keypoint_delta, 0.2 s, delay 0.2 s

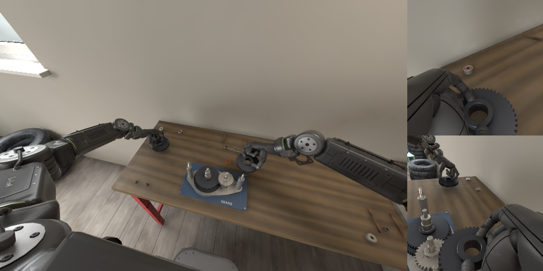R 164 449 294, -45 85 -27, -52 0 86, 20, tips 14 17 92, 14 61 92, 5 38 52, -9 36 47, -18 35 43. L -226 563 480, 47 85 -24, -45 0 -89, 19, tips 14 -17 91, 15 -61 92, 5 -37 56, -8 -33 51, -17 -33 46. Base. Camera 1426, 0 72 69, 100 0 0

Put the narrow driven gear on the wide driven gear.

R500499499493499513508499487t503523489i504477487m500499501r500500500l501500500 L540400482490501498484500466t503475488i504524485m500499497r500499498l500500498 B500500500
